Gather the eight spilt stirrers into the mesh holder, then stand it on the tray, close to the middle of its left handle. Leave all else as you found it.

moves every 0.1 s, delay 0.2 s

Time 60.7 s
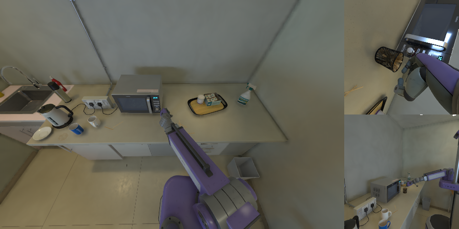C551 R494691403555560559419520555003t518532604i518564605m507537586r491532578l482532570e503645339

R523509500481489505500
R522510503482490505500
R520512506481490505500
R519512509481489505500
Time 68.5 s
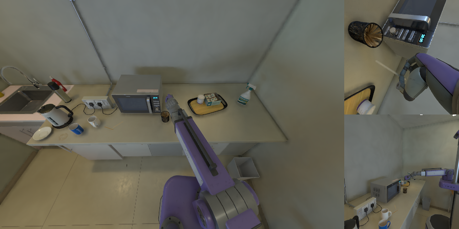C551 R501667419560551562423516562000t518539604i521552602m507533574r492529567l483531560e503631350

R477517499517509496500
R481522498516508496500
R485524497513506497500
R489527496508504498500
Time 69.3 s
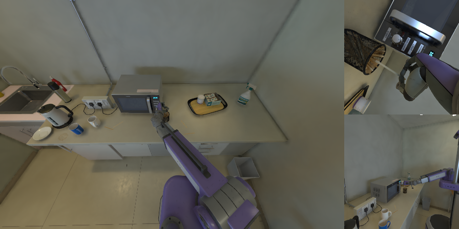C551 R488684417573528563435500576000t518539604i521552602m507533574r492529567l483531560e483658345

R497523495
R498517496
R499510497
hold
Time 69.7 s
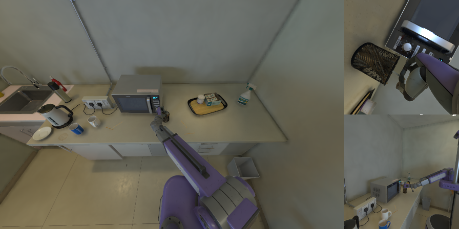C551 R486694415573528562435500576000t518539604i521552602m507533574r492529567l483531560e481666344

R501501499
hold
hold
Ri500498500
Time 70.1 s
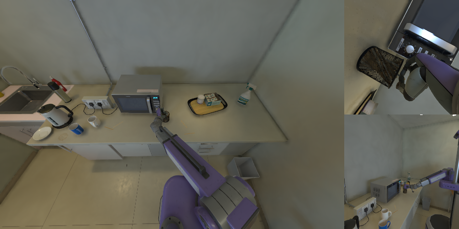C551 R486695414573528562435500576000t518539604i521552602m507533574r492529567l483531560e481667344

Rt501502499i500499500r500500499
Rt500499500i500500499r500500499
Ri500500499r499500500
Rt500499500i500501500m500500501r500500501l500500501
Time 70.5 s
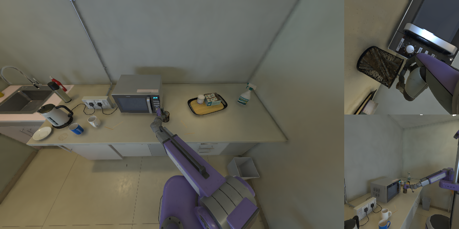C551 R486695414573528562435500576000t518539604i521552602m507533574r492529567l483531560e481667343

Rt500496501i499507502m500501506r500500503l500501504
Rt500492501i498510503m500502509l500501505
Rt500492500i498510503m499503509r500501503l500501505
Rt500496499i498506501m499503507r499501503l500501504
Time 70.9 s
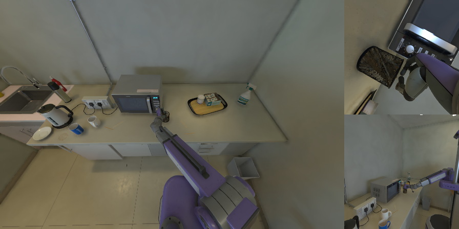C551 R486695414573528562435500576000t518535605i520558603m507533579r492529570l482531562e481667344

Rt500500499r499501503
Rr499501503l500501502
R501498499500501501500t500501500m500500502r500501503l500501502
R502496497500502503500r500501503l500501502
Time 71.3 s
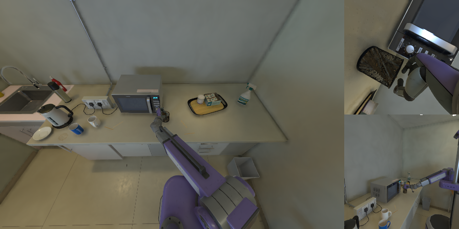C551 R486695414573528562435500576003t518531604i518563605m506536585r491530574l482532566e481667344

R504493495501506506500
R506491492501510509500r500500502l500500504
R508490491500512511500
R511489489500514513500
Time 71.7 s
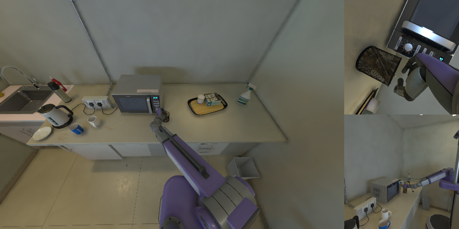C551 R487693413575533557441495581003t518532604i518564604m506536587r491531577l482533568e480665343

R513491489500515514500
R514494488500515514500
R515496489501515514500
R516498488501515514500
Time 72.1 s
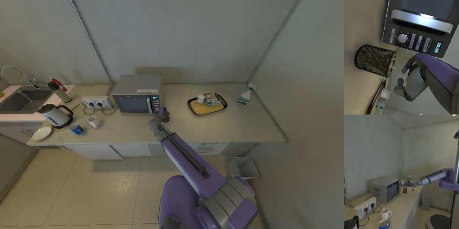C551 R491691408577545544457487589003t518532604i518564604m506536587r491531579l482533571e480660342

R516500489500515514500
R516501489500515513500
R517502490500515513500
R517503490500515514500
